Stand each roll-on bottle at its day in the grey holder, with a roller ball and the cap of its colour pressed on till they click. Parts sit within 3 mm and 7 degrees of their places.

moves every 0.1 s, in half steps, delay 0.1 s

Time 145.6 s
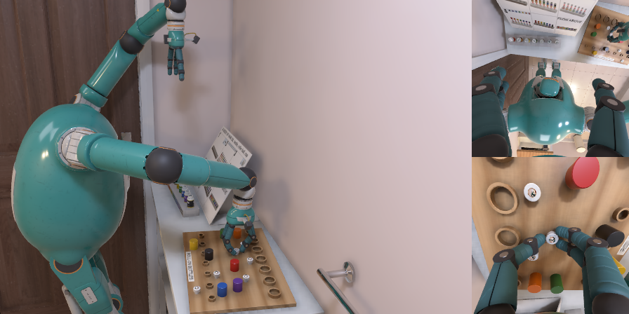C518 R505672538494600498406494467013t500485646i512515647m488515647e457588493 L447548623500600500534500406126t500575645i512426647m488426647e398525668

Rt500501500i500499500m500494500
Rt500507497i500494498m500494498
Rt500514493i500488495m500490495
Rt500515493m500490495
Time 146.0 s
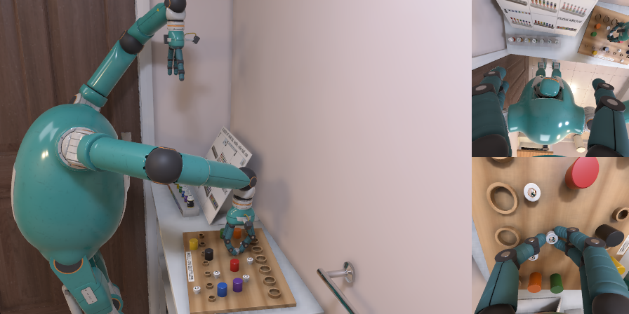C518 R505672538494600498406494467009t500487645i512513647m488512647e457588493 L447548623500600500534500406126t500575645i512426647m488426647e398525668

Rt500513494
R500498500
R500482500t500513494
R498460502i500488495
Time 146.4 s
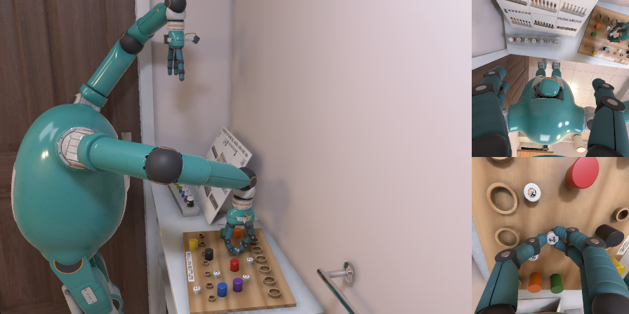C518 R505672538494600498406494467008t500487645i512513647m488512646e457588493 L447548623500600500534500406126t500575645i512426647m488426647e398525668

R490428513t500514494
R480408530m500490496
R461416558t500515493i500487495
R446442584t500517492i500485494m500488495e513474524
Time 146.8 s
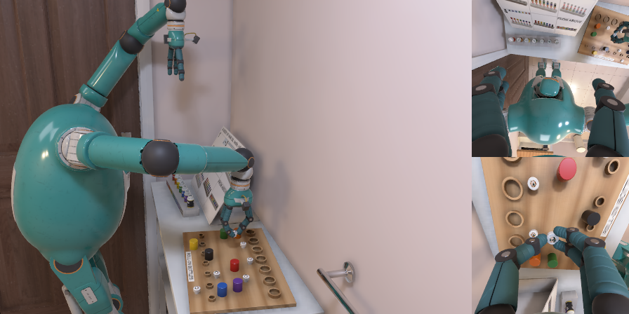C518 R502656543495600498406495467007t500488645i512513647m488511646e455583492 L447548623500600500534500406126t500575645i512426647m488426647e398525668

R436470599i500485493e524484537
R434488605e531494546
R433498607i500484493m500490496
R435500607
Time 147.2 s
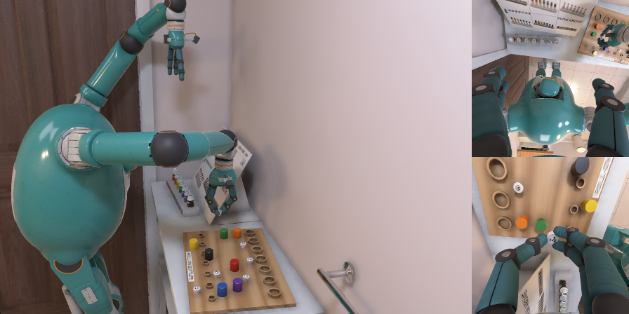C518 R489650565495600498406494467006t500488645i512513647m488510645e459579498 L447548623500600500534500406126t500575645i512426647m488426647e398525668

R439500610
R445498612
R449500615
R452500615e530500608
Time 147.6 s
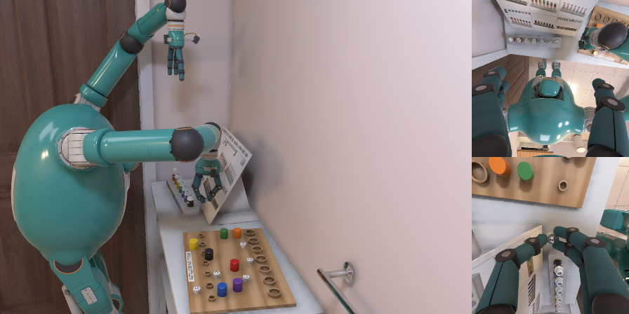C518 R475650592494600498406494467007t500488645i512513647m488510646e470581520 L447548623500600500534500406126t500575645i512426647m488426647e398525668

R452500615500500500500
R452500615
R452500615
R452500615
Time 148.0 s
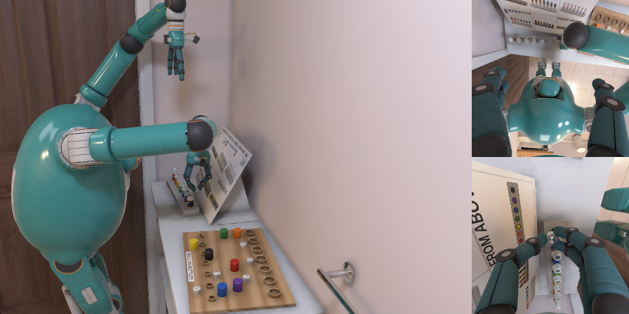C518 R465650617494600498406494467007t500488645i512513647m488510646e473582545 L447548623500600500534500406126t500575645i512426647m488426647e398525668

R452500617
R452500617t500515493i500486494m500492496
R452500615t500516492i500485493m500490496
R452500615t500517492i500484493
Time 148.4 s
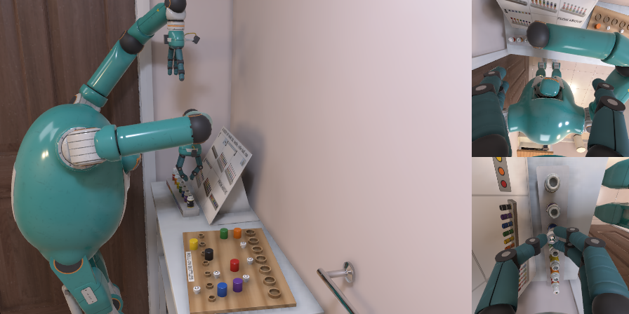C518 R456650640494600498406494467007t500488645i512513647m488510645e470583565 L447548623500600500534500406126t500575645i512426647m488426647e398525668

R454500616
R455502612
R460504598
R469506581
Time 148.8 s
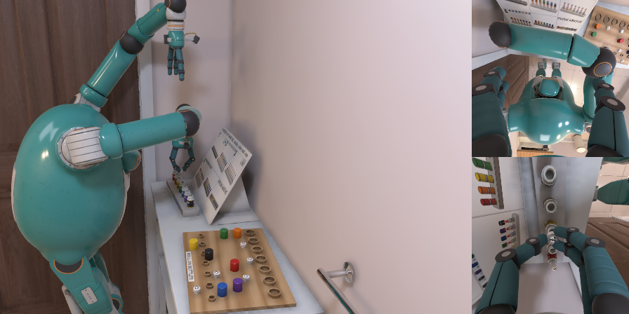C518 R446650664494600498406493467006t500488645i512513647m488510646e459585589 L447548623500600500534500406126t500575645i512426647m488426647e398525668

R480508554
R489510529
R497506512
hold
